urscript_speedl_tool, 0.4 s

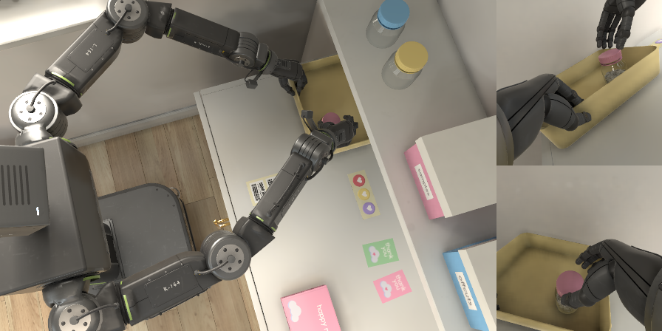R 226 1104 370, -5 84 54, 99 -3 14, 54, tips 13 5 105, 18 71 106, 3 73 106, -11 69 103, -23 70 92. L 138 1161 478, 30 90 -31, -95 30 -7, 0, tips 15 -30 104, 19 -42 105, 3 -41 103, -10 -39 103, -23 -41 92. Camera 1203, 0 97 22, 100 0 0

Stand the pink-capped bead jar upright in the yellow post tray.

speedl(in_tool([-0.029, -0.100, -0.165, 0.00, 0.00, 0.00]), a=5) # right
rq_move(13) # right
set_thumb([0.002, -0.013, 0.000]) # right
set_index([0.001, 0.016, 0.001]) # right
set_middle([0.000, 0.014, 0.000]) # right
set_ring([0.000, 0.024, 0.000]) # right
set_little([-0.001, 0.019, -0.007]) # right
speedl(in_tool([0.000, 0.000, 0.000, 0.00, 0.00, 0.00]), a=5) # left
rq_move(254) # left
set_thumb([0.000, 0.000, 0.000]) # left
set_index([0.000, 0.000, 0.000]) # left
set_middle([0.000, 0.000, 0.000]) # left
set_ring([0.000, 0.000, 0.000]) # left
set_little([0.000, 0.000, 0.000]) # left
